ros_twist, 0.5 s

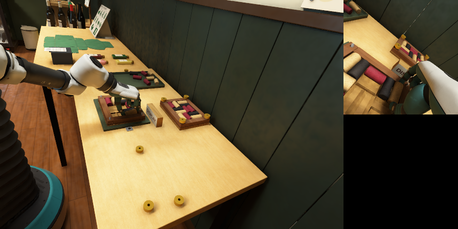R 309 -546 41, 14 -11 -98, 76 -62 18, 27, tips 16 18 124, 15 75 125, 6 45 63, -10 43 56, -22 42 51. Base. Camera -217 -865 430, 81 24 -53, 37 -92 15

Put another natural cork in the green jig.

twist: {linear: {x: -0.001, y: 0.000, z: -0.003}, angular: {x: 0.00, y: 0.00, z: 0.00}}
gripper: {position: 0.012}
thumb: {thumb_x: 0.000, thumb_y: 0.000, thumb_z: 0.000}
index: {index_x: 0.000, index_y: 0.000, index_z: 0.000}
middle: {middle_x: 0.000, middle_y: 0.000, middle_z: 0.000}
ring: {ring_x: 0.000, ring_y: 0.000, ring_z: 0.000}
little: {little_x: 0.000, little_y: 0.000, little_z: 0.000}
cmd_vel: {linear: {x: 0.000, y: 0.000}, angular: {z: 0.000}}
